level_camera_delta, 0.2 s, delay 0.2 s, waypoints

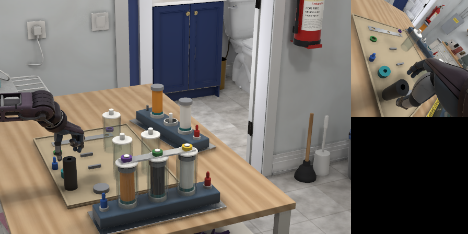R -296 726 1488, 0 100 0, 56 0 83, 57, tips 12 4 104, 20 73 105, 5 74 106, -8 34 55, -18 33 50. Base. Camera 847, 0 38 92, 100 -1 0

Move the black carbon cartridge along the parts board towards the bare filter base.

R500517499500500500492t500505500i500495500m500495500l500500500 B500500500
